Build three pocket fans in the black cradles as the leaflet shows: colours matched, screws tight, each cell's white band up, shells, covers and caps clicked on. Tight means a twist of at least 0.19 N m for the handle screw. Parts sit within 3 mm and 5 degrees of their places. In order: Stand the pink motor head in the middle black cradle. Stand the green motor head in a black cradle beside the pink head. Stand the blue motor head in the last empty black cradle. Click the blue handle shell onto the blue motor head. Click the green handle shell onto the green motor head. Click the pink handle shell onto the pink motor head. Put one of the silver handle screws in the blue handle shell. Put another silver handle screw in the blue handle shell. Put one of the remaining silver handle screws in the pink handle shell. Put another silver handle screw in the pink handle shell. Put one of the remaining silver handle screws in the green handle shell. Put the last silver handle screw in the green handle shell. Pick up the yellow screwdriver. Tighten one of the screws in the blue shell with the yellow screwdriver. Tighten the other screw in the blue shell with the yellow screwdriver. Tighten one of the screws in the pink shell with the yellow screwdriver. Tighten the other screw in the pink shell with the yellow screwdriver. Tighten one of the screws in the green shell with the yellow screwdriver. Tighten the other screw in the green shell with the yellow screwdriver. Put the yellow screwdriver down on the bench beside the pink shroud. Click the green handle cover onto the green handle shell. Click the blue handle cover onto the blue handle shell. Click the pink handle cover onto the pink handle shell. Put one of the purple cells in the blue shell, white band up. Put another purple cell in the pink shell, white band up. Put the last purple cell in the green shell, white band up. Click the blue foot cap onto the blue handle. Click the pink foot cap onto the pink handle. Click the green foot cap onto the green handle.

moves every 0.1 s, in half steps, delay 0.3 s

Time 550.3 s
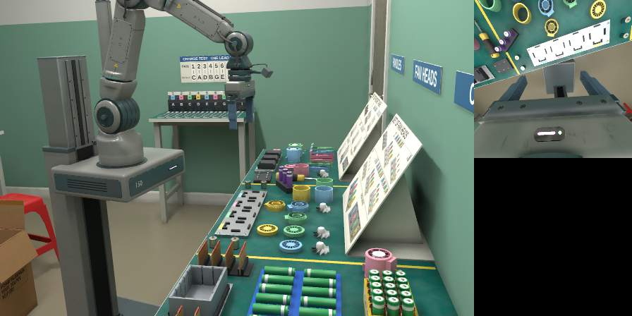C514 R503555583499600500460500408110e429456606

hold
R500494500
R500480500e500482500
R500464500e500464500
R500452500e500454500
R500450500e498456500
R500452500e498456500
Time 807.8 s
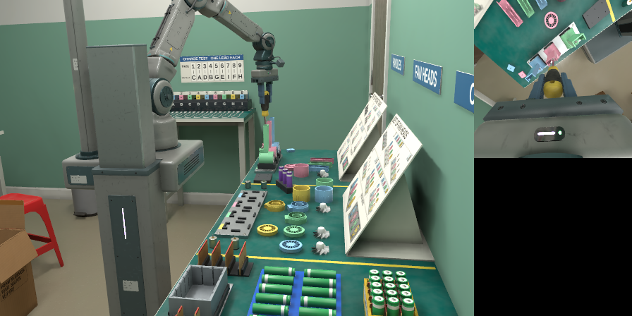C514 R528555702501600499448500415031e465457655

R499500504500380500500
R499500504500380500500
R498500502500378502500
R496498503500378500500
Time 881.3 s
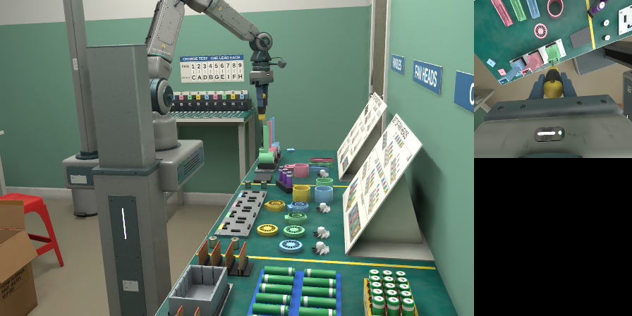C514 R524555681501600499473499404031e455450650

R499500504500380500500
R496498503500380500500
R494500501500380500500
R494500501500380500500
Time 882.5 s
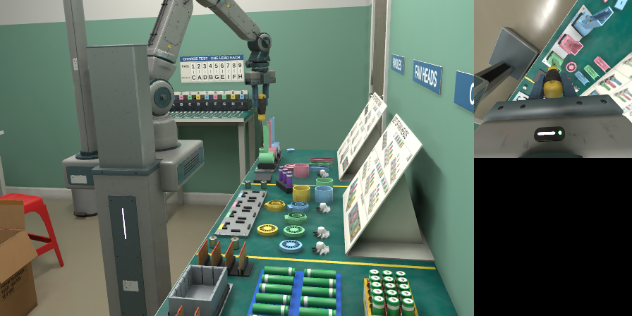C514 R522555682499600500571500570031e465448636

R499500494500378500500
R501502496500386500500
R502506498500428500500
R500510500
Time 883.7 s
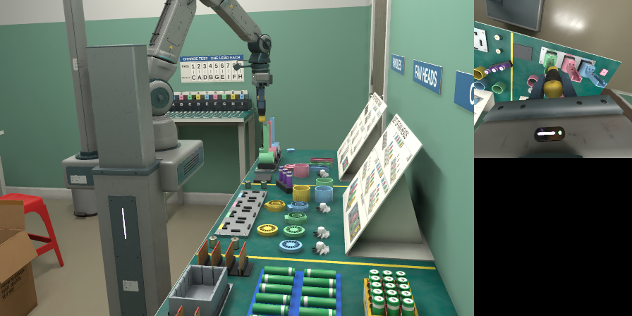C514 R522556681499600500506500600031e466448635

R503506504500622500500
R505506503498622500500
R504504501500622502500
R504504499500622500500
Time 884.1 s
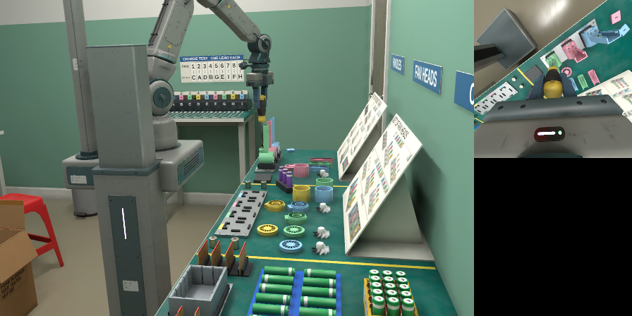C514 R522556682500600501579500561031e464448638

R504506499500622500500
R504506499500622500500e482508531
R504506497500622500500
R502506498500622500500
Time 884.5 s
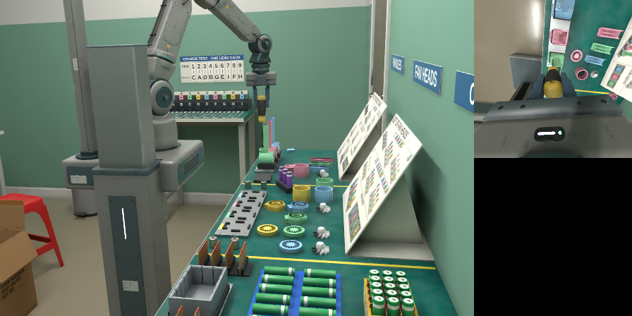C514 R523556682501600501598499480031e461449642

R501506496500622500500
R501506496500624500500
R501506496500622500500
R499506496500622500500
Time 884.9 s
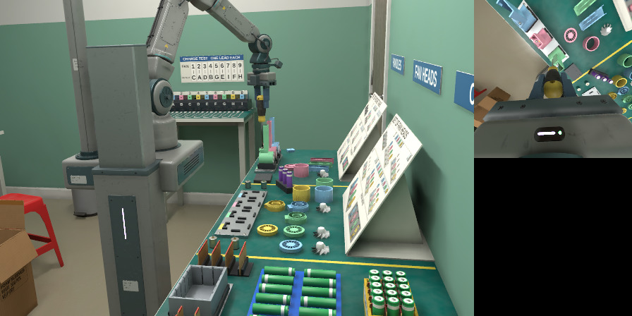C514 R524556682501600500549499413031e457450648

R499506496500622500500
R497506496500622500500
R495506497500622500500e476518542
R495506497500622500500
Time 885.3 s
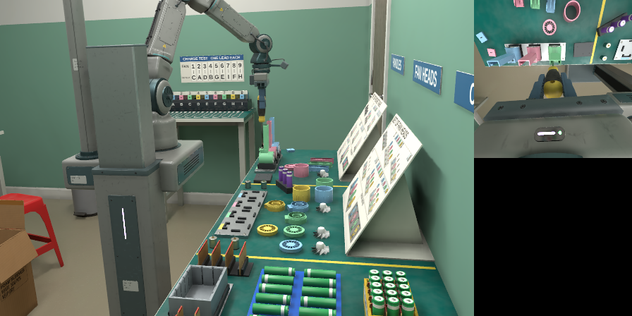C514 R524556681501600499466499406031e454452653

R494506499498622500500
R494506501498622500500
R494506501498622500500
R494506501498622500500
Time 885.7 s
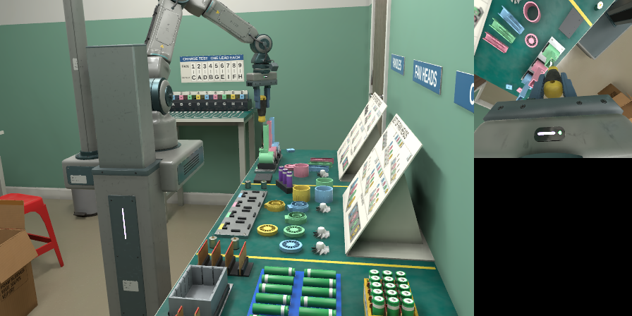C514 R523556680499600499407499464031e449455661

R494506503498622500500
R494506503498622500500
R497506505498622500500
R497506505498616500500
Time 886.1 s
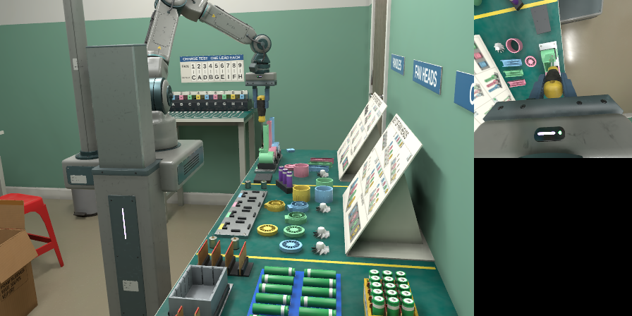C514 R522556680498600499412499547031e444461669

R498506502498576500500
hold
hold
hold
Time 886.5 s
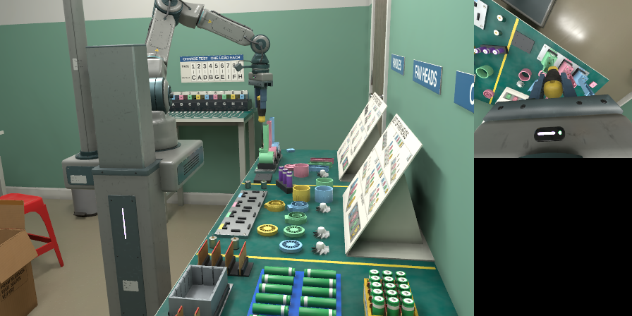C514 R522556681498600500473500596031e440467676

R498496500
R498490500498496500500
R500488498500462500500
R502492498502424500500
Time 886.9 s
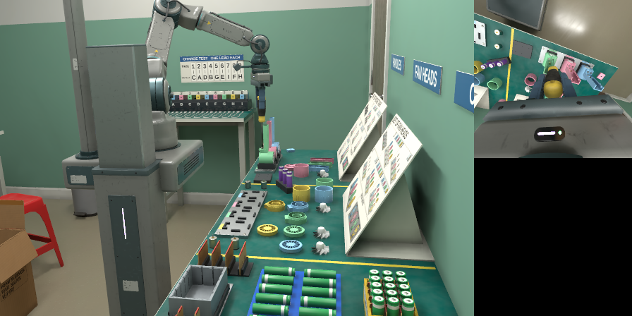C514 R522556681498600500478500598031e440467676

R503498495502404500500e516472467
R504500497500398500500
R502500500500398500500
R504498499500400500500
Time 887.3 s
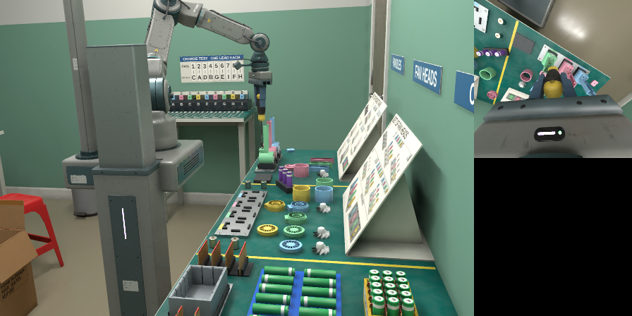C514 R522555680498600499445500584031e442463671

R506500497500400500500
R504500499500398500500
R504500499500398500500
R504502501500406500500
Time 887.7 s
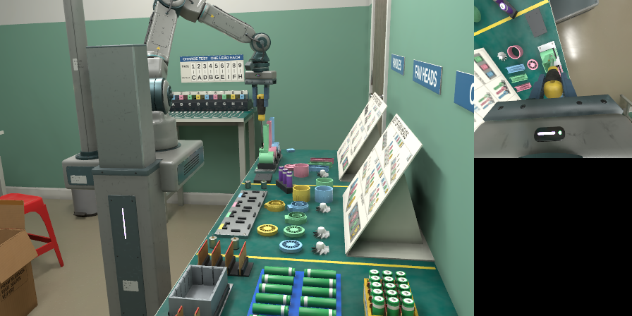C514 R522555680499600498403500525031e446458664

R502506502500440502500
R500510502500480502500
R498508500500514500500
R498506498500538500500
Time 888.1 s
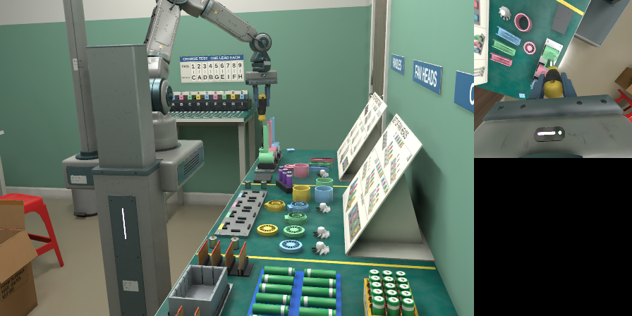C514 R523555680500600498409499458031e450454659

R498506498500568500500
R496506499500594500500
R494506501498608500500
R494506501498604498500
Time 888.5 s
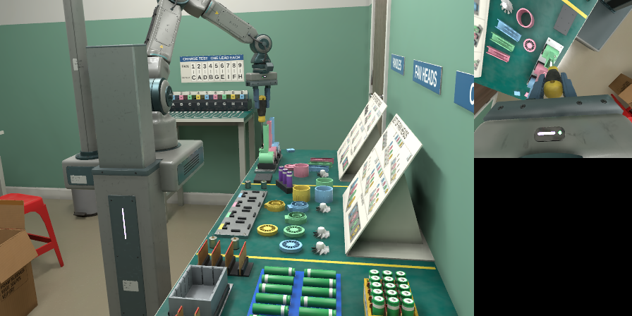C514 R523556680499600498404499471031e449456661

R496504501498568500500
hold
R500506500
hold
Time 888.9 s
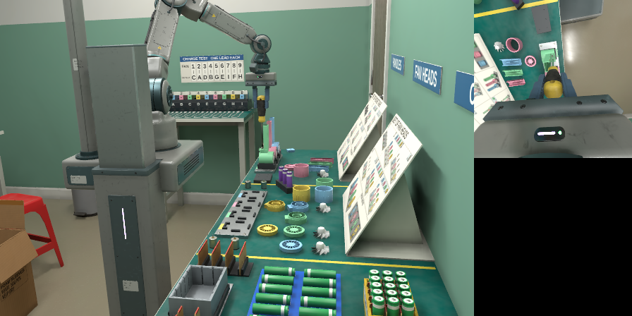C514 R522556680499600498408500539031e445459667

R500506500500504500500
R500506500500492500500
R502502500500480500500
R502498500500482500500
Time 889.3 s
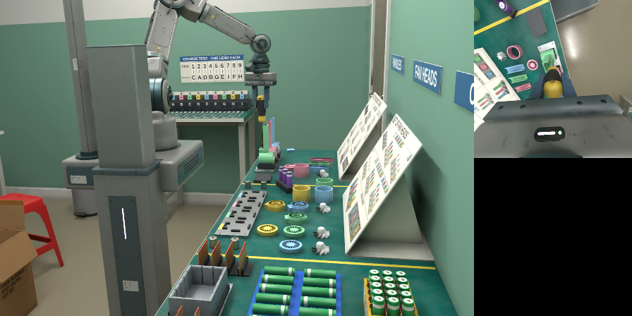C514 R522556680499600498409500542031e445459667

R500490500
R500484500
R500482500500494500500e494498501
R502486500500460500500e503490490
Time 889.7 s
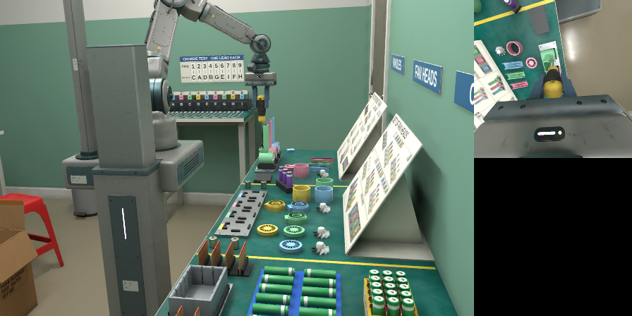C514 R522556680499600498405500531031e445458665

R502488500500422500500e512480472
R504488497500404500500e519476461
R504486497500400500500
R502486498500400500500
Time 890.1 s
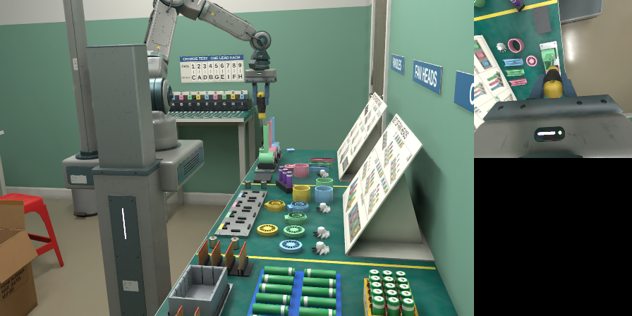C514 R523553680499600498401499513031e446456662

R501488494500400500500
R501490492500400502500
R501492490500400502500
R499496492500400500500
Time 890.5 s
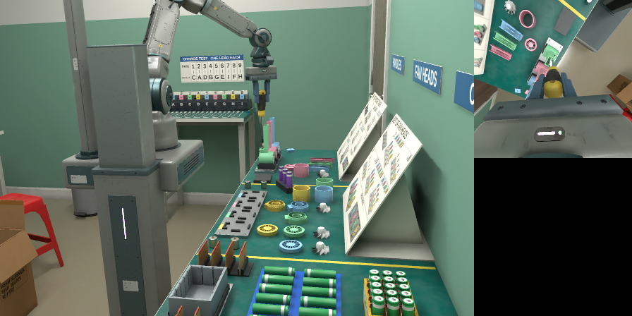C514 R523550680500600498417499444031e449451654

R497496494500406500500
R498498498500440500500
hold
R500500498500496500500
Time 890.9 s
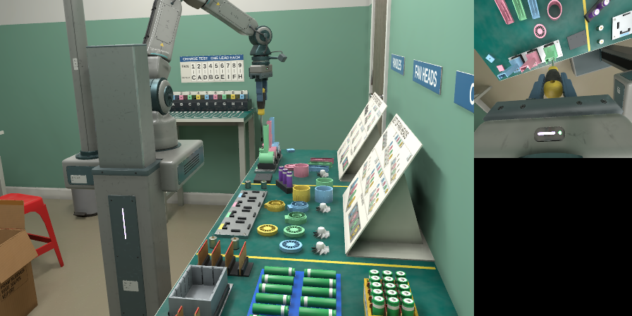C514 R523549678501600498475499403031e452448647

hold
hold
R502510502
R502520502
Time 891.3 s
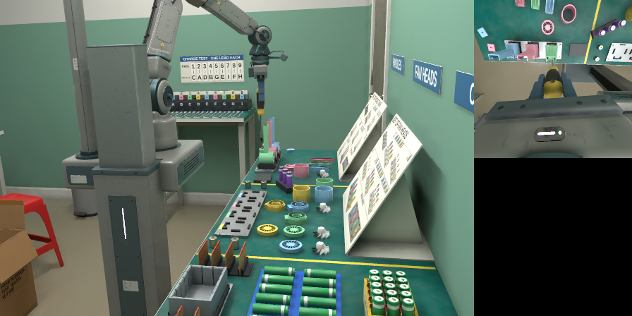C514 R523549677501600499493499400031e452448646

R502526500500498500500
R500522500
R498520500
R500516500500502500500
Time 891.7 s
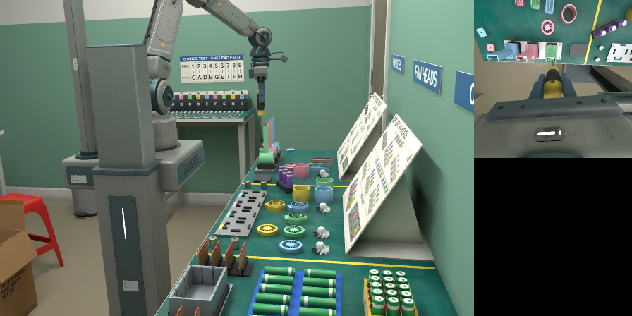C514 R523552678501600499493499400031e454449647

R500510498500516500500
R500508498500538500500
R500508498500568500500
R498506498498594500500
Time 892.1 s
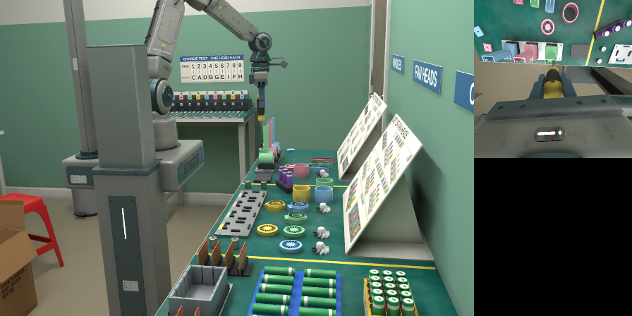C514 R523555677500600499493499400031e454450649

R497506496498608498500e479516535
R495506497500612498500
R495506497500612498500
R498506498498612500500
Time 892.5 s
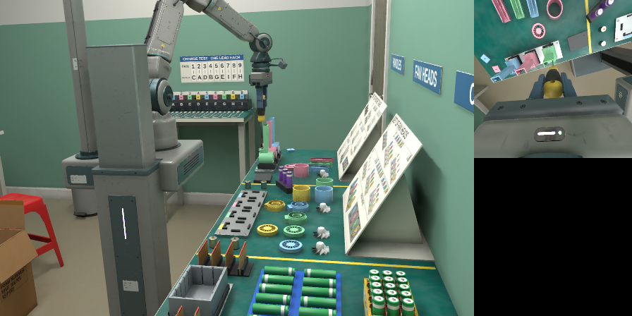C514 R523555677500600498443498418031e452452654

R496506499498612500500
R496506499498612500500e474528546
R494506501500612498500
R494506503498612500500
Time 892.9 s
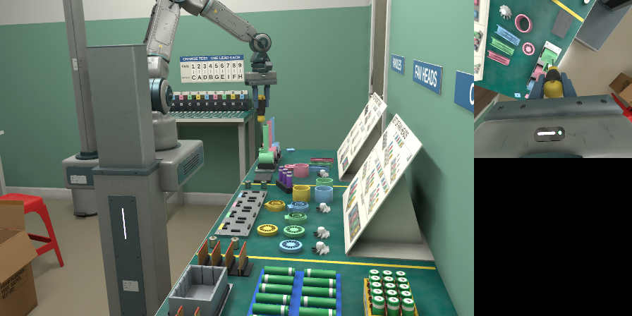C514 R522555676499600498402498482031e447455660

R496506503498612500500
R496506503498612500500
R497506505498612500500
R497506505498604500500
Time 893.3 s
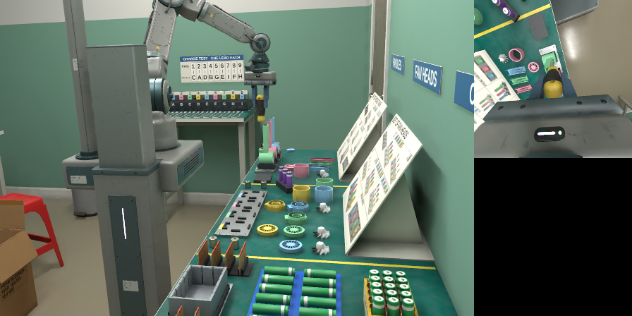C514 R521555676498600499418499558031e443461669

R498498502498568500500
R500490500498520500500
R500488498500458500500
R501492496500408500500
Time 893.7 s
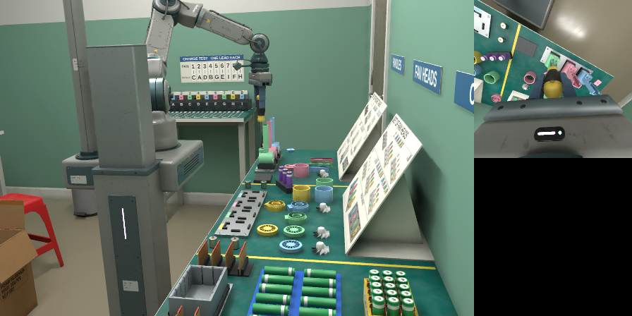C514 R521555677498600500479499598031e439467676

R503496495500384500500
R506498497500380500500
R504498499502380500500
R504500497502380500500
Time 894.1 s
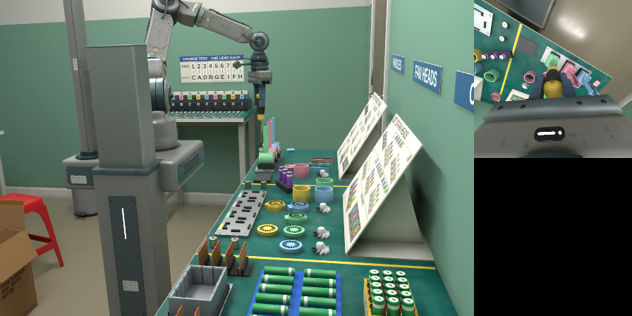C514 R521554676498600499443500582031e441461670

R504500499500380500500
R504500501500380500500e522480467
R505498503500380500500
R504500501500380502500
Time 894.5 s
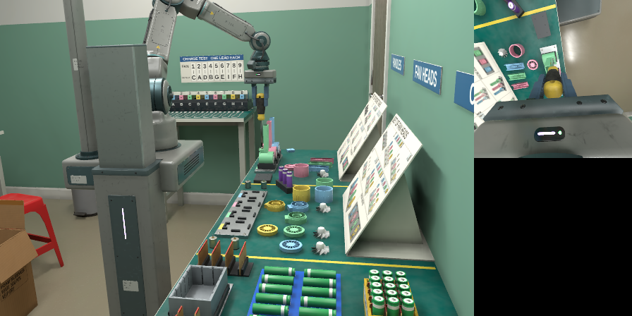C514 R522554676499600498400499510031e446455660

R505500503500380502500
R503500504500380500500
R501498506502380500500
R501498504500380500500
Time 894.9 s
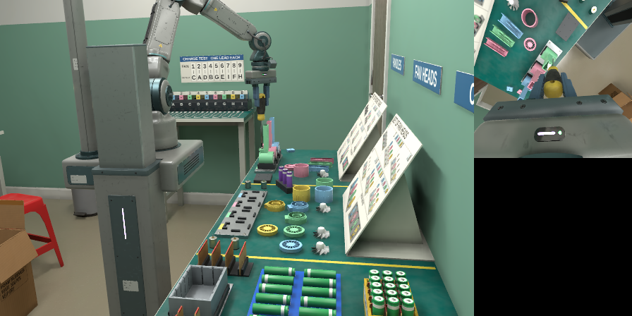C514 R523554677500600498429498430031e451451653

R501500504500380500500
R499500504500380500500
R497500505500380500500
R496500503500378500500
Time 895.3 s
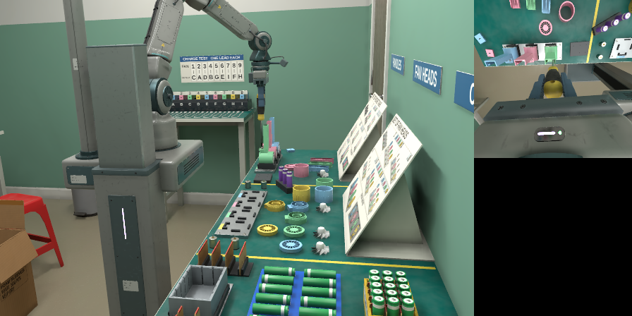C514 R523554678501600499507498400031e455449647

R496500503500378500500
R496498503500380500500
R494500501500380500500
R494500499500380500500
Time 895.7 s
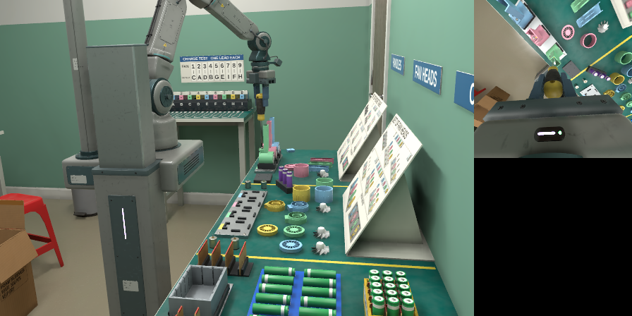C514 R523554679501600500581499442031e458447641

R496500499500380500500
R495498497500380500500
R495500497500380500500
R497500496500378500500
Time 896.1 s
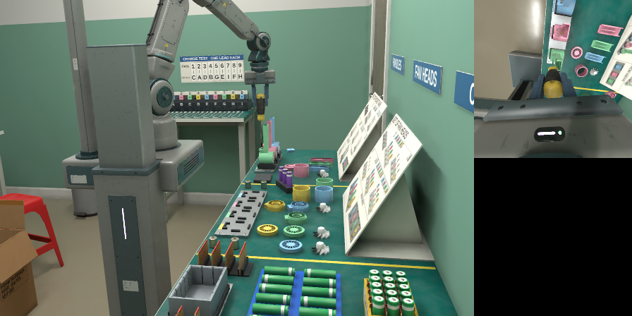C514 R522554679500600501597500525031e461447637

R497500496500378500500
R499500496500380500500
R499500494500380500500
R501500494500388500500e507500493
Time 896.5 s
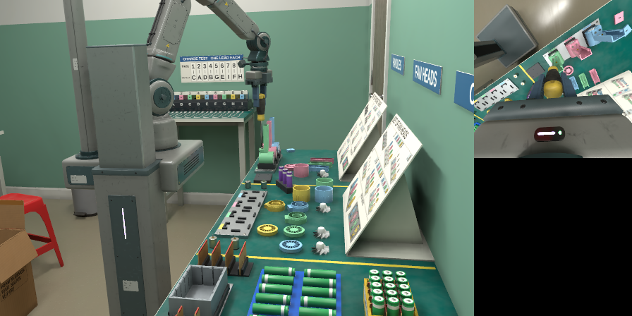C514 R521554678499600500543500590031e463446634

R501504496500428500500
R500510500
R500510502500512500500
R500506500500530500500
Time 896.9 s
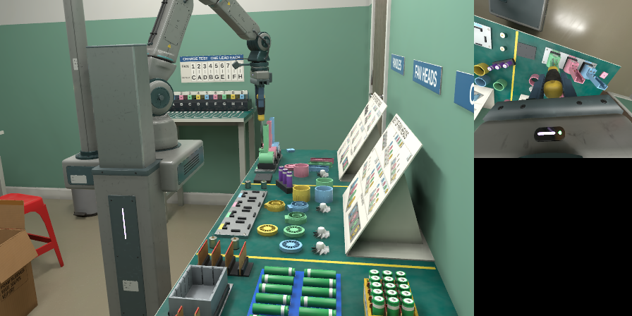C514 R521554677499600499464500593031e465446632

R500506500500526500500
hold
R500506500
hold
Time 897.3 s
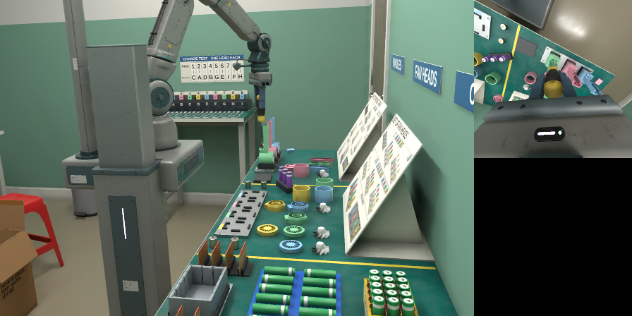C514 R521555677498600500471500596031e465446632

R500506500500508500500
R500506502500548500500
R499506504500592500500
R499506506498616500500
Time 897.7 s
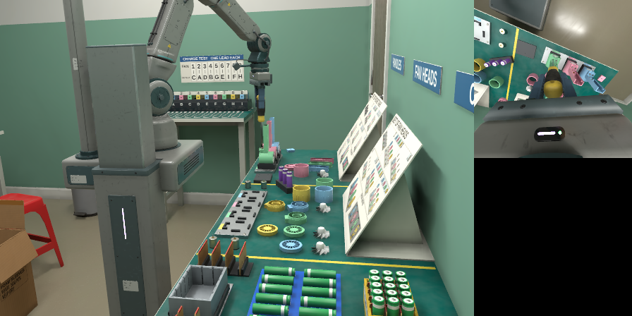C514 R521556677498600500475500597031e465447633

R501506506500620500500
R503506504500620500500
R503506504500622500500
R505506503500622500500
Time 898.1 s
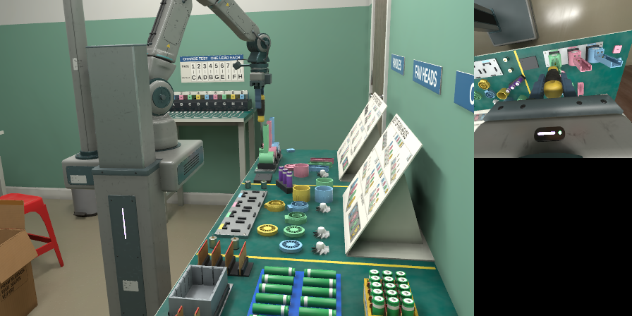C514 R521556678499600500545500589031e463447635

R505506503500622500500
R504506501500622500500
R504506501500620500500
R506506499500620500500
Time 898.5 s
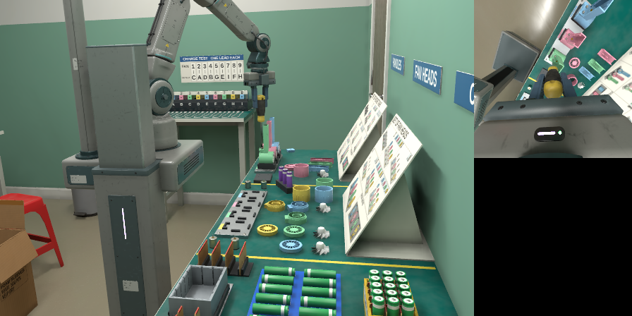C514 R522556679500600501597500525031e461447639

R506506499500622500500e484510531
R504506497500622500500
R504506497500622500500
R501506496500622500500
